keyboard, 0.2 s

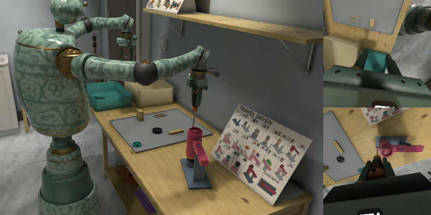R 171 476 1246, 0 100 0, 33 0 -94, 33. L -198 402 1759, 0 100 -1, -89 0 -46, 50. Base. Camera 792, 1 38 93, 100 -3 0

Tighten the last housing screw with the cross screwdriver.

R> a1 w1 q25 x10
